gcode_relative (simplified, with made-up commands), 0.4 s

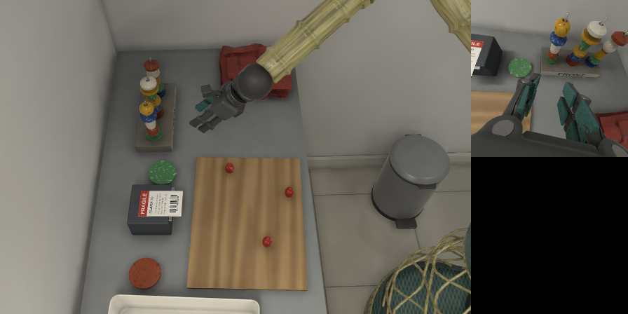R 932 -202 165, 62 -4 -79, -6 -100 0, 44. Base. Camera 688 596 1234, 10 -54 -84, -98 -18 -1

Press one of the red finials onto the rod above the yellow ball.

G91 G1 X-59.3 Y38.8 Z-41.3 A-0.2 B0.1 C1.2 S44.0
